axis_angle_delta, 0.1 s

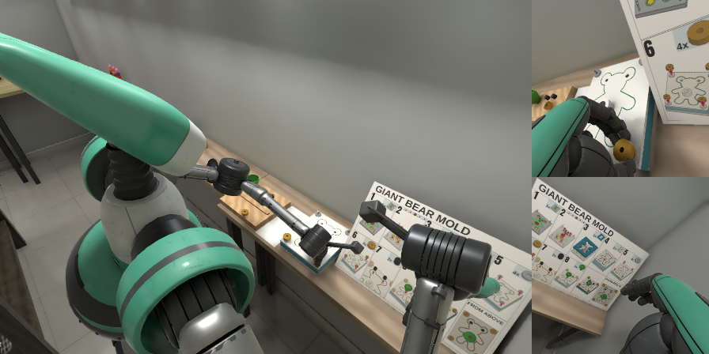R 338 -401 369, 0 0 -100, 100 0 0, 96, tips 15 -12 123, 21 106 124, 4 106 125, -13 107 122, -28 104 102. L 415 -79 68, 0 0 -100, -71 -71 0, 23, tips 15 -28 124, 24 -65 125, 7 -66 126, -10 -40 66, -22 -39 59. Base. Camera -12 -479 810, 42 68 -60, 83 -55 -3

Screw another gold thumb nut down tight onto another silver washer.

right position: 0.0 0.0 0.0
left position: 0.0 0.1 0.0; rotation: 0.00 0.00 -1.00 14.5; gripper: 0.6; thumb: 0.1 -0.9 -0.2; index: -0.1 0.3 -0.1; middle: -0.1 0.5 -0.2; ring: 0.0 0.0 -0.3; little: 0.1 0.0 -0.3
base: 0.0 0.0 0.0
